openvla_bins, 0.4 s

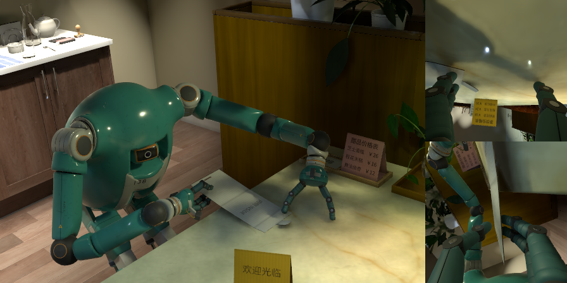R -14 167 1777, 68 -21 70, -23 85 48, 14, tips 0 -16 145, 12 14 147, -12 15 147. L 299 221 1682, -19 94 -27, 95 11 -31, 126, tips 0 75 145, 12 -75 146, -12 -74 147. Base. Camera 1687, -7 -91 -41

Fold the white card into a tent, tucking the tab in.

139 93 97 194 118 164 0 128 132 128 128 124 128 128 123 127 128 128 128 128 128 128 255 128 128 128 128 128 128 128 128 128 128 128 128
